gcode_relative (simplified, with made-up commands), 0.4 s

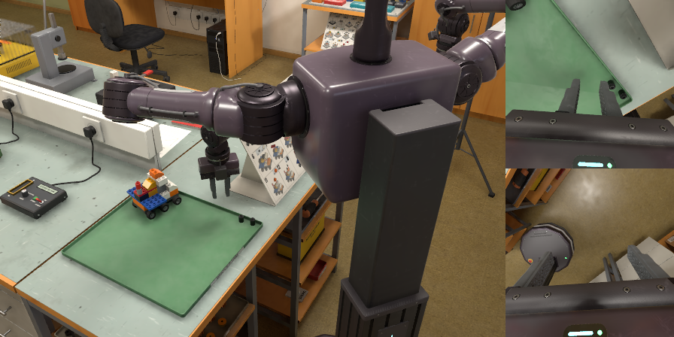R 389 -475 302, 0 0 -100, 0 -100 0, 110. L 383 245 100, 0 0 -100, -9 -100 0, 28. Base. Camera -724 498 970, 78 -25 -57, -32 -95 -3

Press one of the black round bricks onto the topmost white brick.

T1 G91 G1 X0.2 Y-0.4 Z-0.3
T2 G91 G1 X-34.8 Y-42.8 Z-43.9 A0.1 B-0.2 C16.0 S28.3
